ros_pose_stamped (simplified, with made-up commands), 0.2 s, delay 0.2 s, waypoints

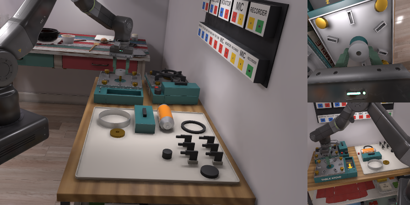R 676 -103 104, 0 0 -100, -36 93 0, 49. Base. Camera -517 -817 532, 85 37 -39, 43 -90 10
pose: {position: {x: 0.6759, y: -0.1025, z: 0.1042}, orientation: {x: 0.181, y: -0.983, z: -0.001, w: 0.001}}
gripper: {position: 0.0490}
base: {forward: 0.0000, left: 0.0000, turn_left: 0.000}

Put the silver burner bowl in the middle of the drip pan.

pose: {position: {x: 0.6759, y: -0.1025, z: 0.0792}, orientation: {x: 0.175, y: -0.985, z: 0.001, w: 0.002}}
gripper: {position: 0.0391}
base: {forward: -0.0003, left: -0.0004, turn_left: 0.000}
